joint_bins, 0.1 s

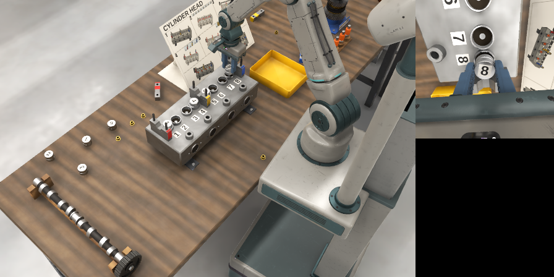R joints 20 32 1 111 -1 37 -101, 507 -154 165, -1 0 -100, 99 -12 -1, 30. Torso joints 594. Base. Camera -96 897 1312, 34 -50 -80, -83 -55 0

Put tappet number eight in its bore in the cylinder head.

129 129 128 128 128 127 127 47 128 128 128 128
